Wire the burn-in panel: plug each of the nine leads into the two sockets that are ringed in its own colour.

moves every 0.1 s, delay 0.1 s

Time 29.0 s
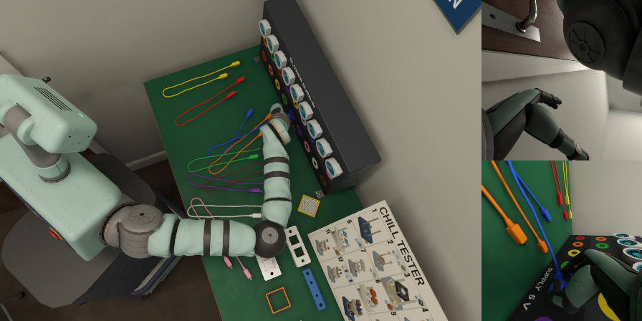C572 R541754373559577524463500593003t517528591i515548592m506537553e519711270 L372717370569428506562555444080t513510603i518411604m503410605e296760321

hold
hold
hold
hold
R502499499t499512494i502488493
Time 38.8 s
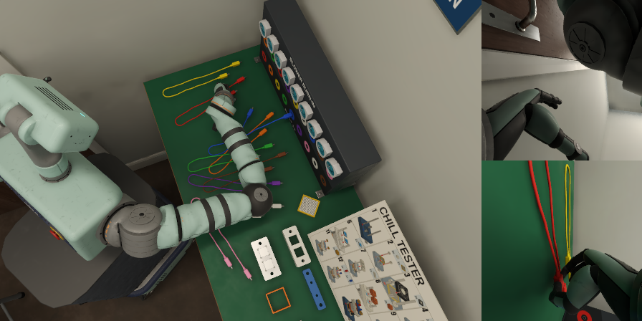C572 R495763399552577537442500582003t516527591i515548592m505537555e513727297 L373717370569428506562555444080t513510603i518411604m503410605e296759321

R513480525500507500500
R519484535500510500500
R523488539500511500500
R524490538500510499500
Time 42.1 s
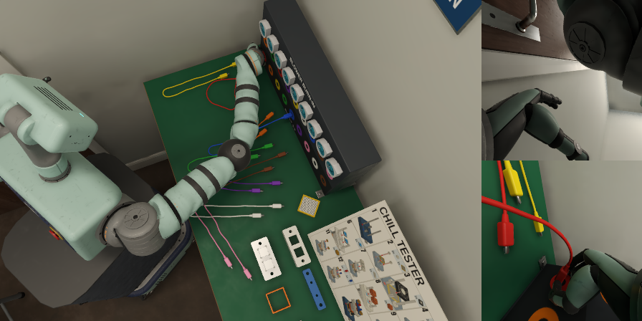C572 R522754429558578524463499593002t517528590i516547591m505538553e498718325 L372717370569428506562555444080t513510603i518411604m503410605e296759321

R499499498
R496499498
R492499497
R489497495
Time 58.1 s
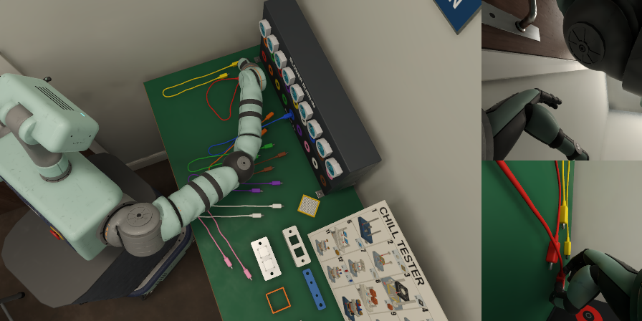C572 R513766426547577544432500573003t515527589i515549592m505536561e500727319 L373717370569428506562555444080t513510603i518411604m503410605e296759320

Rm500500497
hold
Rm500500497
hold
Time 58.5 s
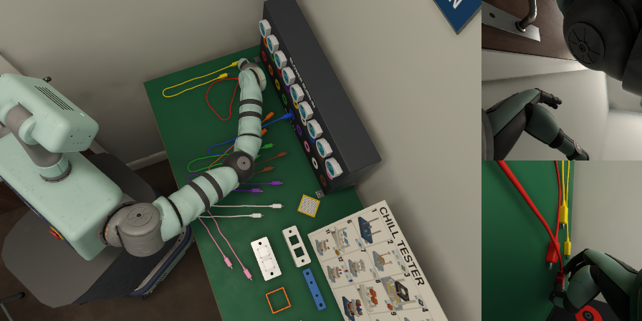C572 R513766426547576544432500573003t515528590i515549592m506536556e500727319 L373717370569428506562555444080t513510603i518411604m503410605e296759320

hold
R500492499t502521486i505479483m500500498
R499484499500502500500
R497479498500510500500e506484499
R496479497500518500500t502521487m500501499e505482500
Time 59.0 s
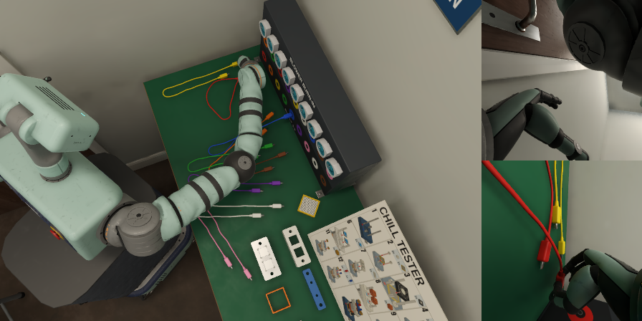C572 R513762426548577542434500575002t515528590i515549592m506537554e501725319 L373717370569428506562555444080t513510603i518411604m503410605e296759320

R493479497500522500500e500487504
R493481498500523500500e496492508
R501489501500515500500
R508495503
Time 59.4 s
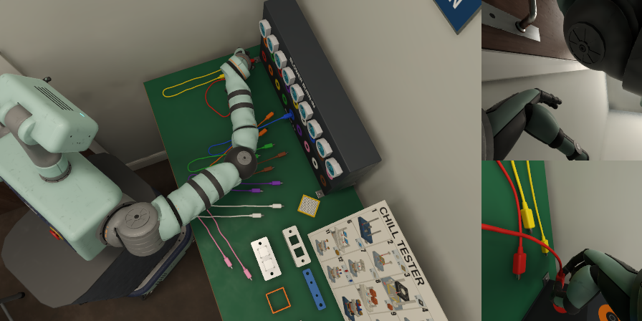C572 R512754425560576525461500592003t515528590i515549592m506537553e502719320 L372717370569428506562555444080t513510603i518411604m503410605e296759320

R507498502
hold
hold
hold
hold
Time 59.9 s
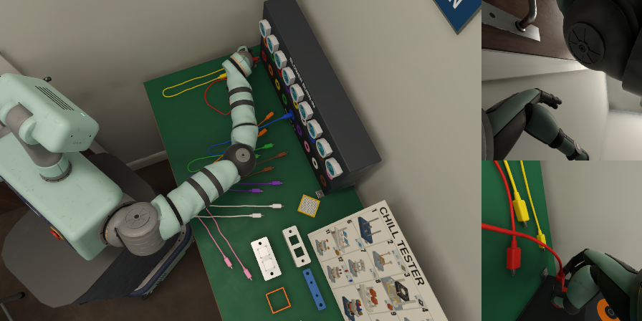C572 R514754426560576524462500593003t515528590i515549592m506537553e501718322 L373717370569428506562555444080t513510603i518411604m503410605e296759320

R502500500502499498500
R504500501503498495500
R505500501502498494500
R506500501502499494500
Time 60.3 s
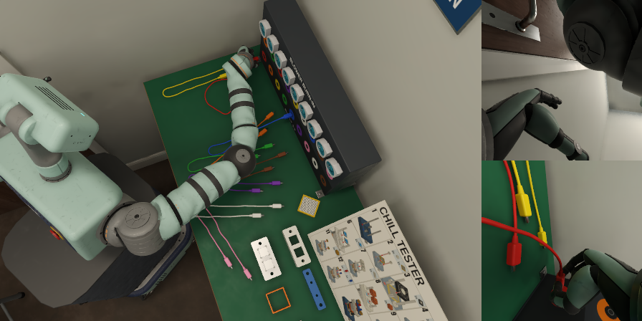C572 R516754427564572527460500592003t515528590i515549592m506537553e501719321 L373717370569428506562555444080t513510603i518411604m503410605e296759320

R506499502
R506498502501500499500
R506498501
R506499500
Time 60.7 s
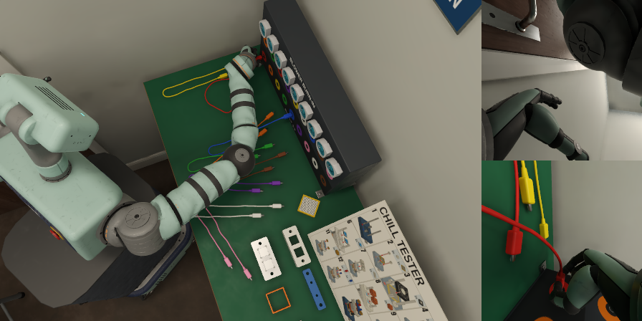C572 R518755428566569529460500592003t516528590i515549592m506537553e501719322 L373717370569428506562555444080t513510603i518411604m503410605e296759320

R508499500
R509499500
R510499499
R510500499
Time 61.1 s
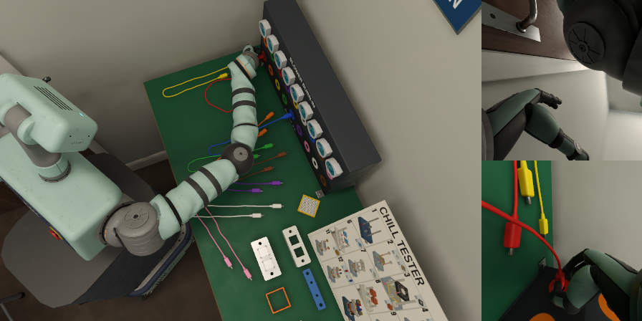C572 R521754429566569529460500592003t516528590i515549592m506537553e500719323 L372717371569428506562555444080t513510603i518411604m503410605e296759320

R509500499
hold
R508500498
hold
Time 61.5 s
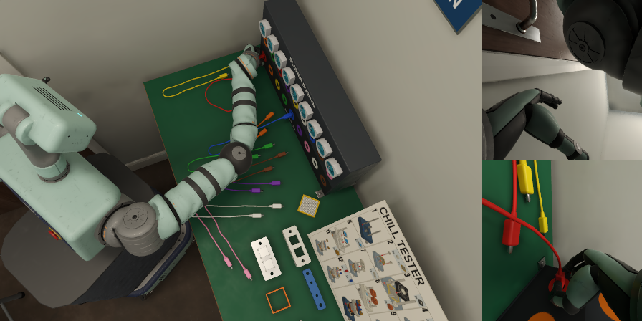C572 R521754429566569529460500591003t517528590i516549592m506537553e499719323 L372717370569428506562555444080t513510603i518411604m503410605e296760321

Rt501517491i504483489m500500499
R505500499t500506497i501493497m500500499
R501499499500500500500t500499500i500501500m500500501
R500499499t500499500m500500501
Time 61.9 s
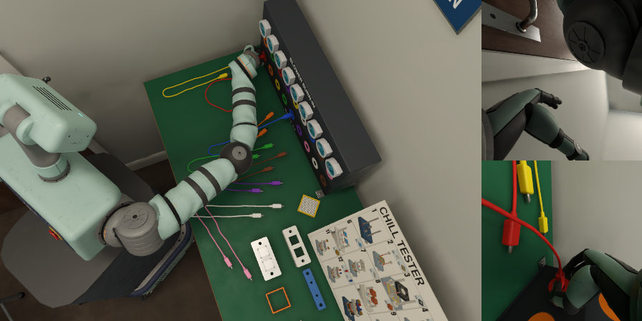C572 R521754429566569529460500592003t517528590i515549592m506537553e499719323 L372717370569428506562555444080t513510603i518411604m503410605e296760321

R500498498t500498500i500502500
R496495497t500497500i500503500
R491492495t499494501i499507500m500500501
R484487492t498494501i499508499m500499504
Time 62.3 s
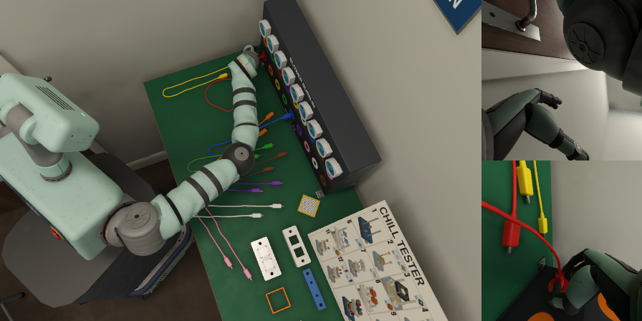C572 R519753429566569529460500592008t517524590i515553592m506537554e501719322 L373717371569428506562555444080t513510603i518411604m503410605e296759321

R476484492500500502500m500499506
R466488497498499504500t498498500i499503500m500499506
R460496504497499506500t499500500m500500505
R466507507497500506500
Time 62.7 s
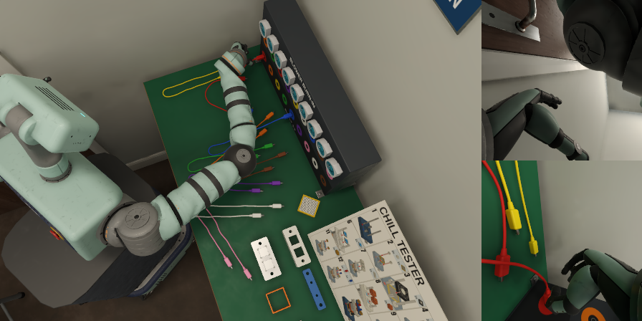C572 R508749427563572529459500591015t515520591i514559591m506536560e501718321 L373717370569428506562555444080t513510603i518411604m503410605e296759320

R477515507498500504500i500499500
R487515504499499503500
R495510501
R499504499500500500500
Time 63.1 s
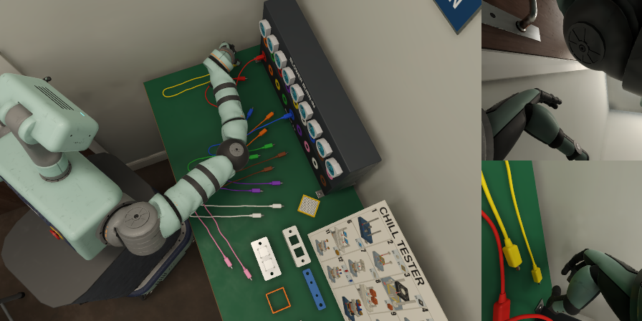C572 R499755430558577527458500591014t514521591i514558592m506536562e497720326 L372717371569428506562555444080t513510603i518411604m503410605e296759320

hold
hold
R499501497500501500500t500503500i500497500
R498504496500502500500t500503499i501497499
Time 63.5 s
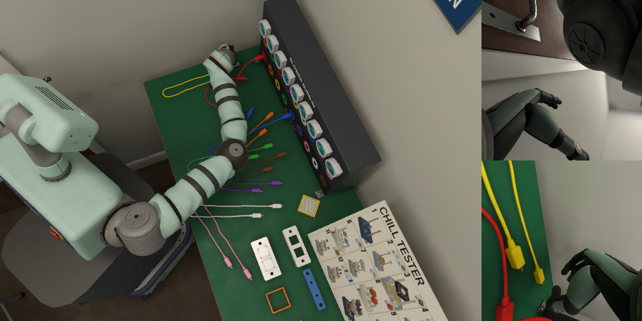C572 R498757430559577526459500591014t514521591i514558592m506536562e496721326 L372717370569428506562555444080t513510603i518411604m503410605e296759320

R498509496500503500500t501509497i502491496m500500498
R498512497500503500500t500501500i500499500m500500501
R499510498t500506498i501494498m500500499
R499506498t500497501i499503502m500500501
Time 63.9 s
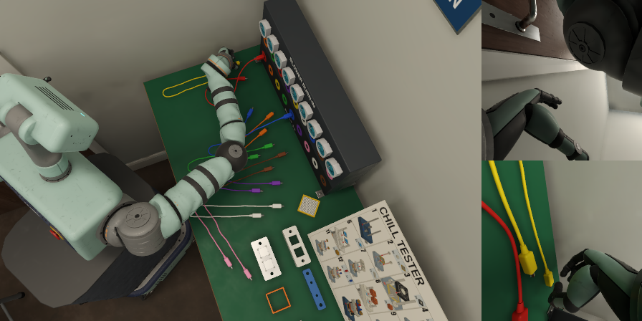C572 R498762429559577524462500593006t515526590i515553590m506536562e495724326 L372717370569428506562555444080t513510603i518411604m503410605e296759320

R500502498
Re500498501
Rt500498501
Ri500501500
